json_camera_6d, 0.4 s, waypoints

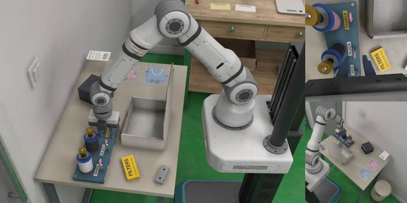R -182 133 1395, 1 72 70, 99 9 -10, 31. Base. Camera 1182, 0 -72 -70
{"arm": {"position": [-0.182, 0.133, 1.395], "rotation": [0.131, -0.691, 0.711, 0.991, 0.087, -0.098], "gripper": 0.031}, "base": [0.000, 0.000, 0.000]}

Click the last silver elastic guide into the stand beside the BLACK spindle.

{"arm": {"position": [-0.119, 0.068, 1.342], "rotation": [0.131, -0.691, 0.711, 0.991, 0.087, -0.099], "gripper": 0.050}, "base": [0.000, 0.000, 0.000]}
